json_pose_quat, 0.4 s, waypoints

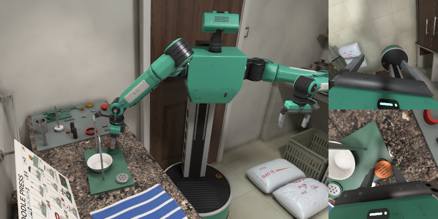R 402 -552 59, 0 -18 -98, -100 -3 1, 55. L 448 318 188, 0 0 -100, 0 -100 0, 110. Base. Camera 1448 -392 814, -88 7 -47, 7 100 3
{"right": {"position": [0.402, -0.552, 0.059], "rotation": [0.067, 0.715, -0.693, 0.062], "gripper": 0.055}, "left": {"position": [0.448, 0.318, 0.188], "rotation": [0.000, 1.000, 0.001, -0.001], "gripper": 0.110}, "base": [0.000, 0.000, 0.000]}

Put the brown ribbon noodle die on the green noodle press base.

{"right": {"position": [0.408, -0.550, 0.048], "rotation": [0.068, 0.716, -0.691, 0.063], "gripper": 0.045}}
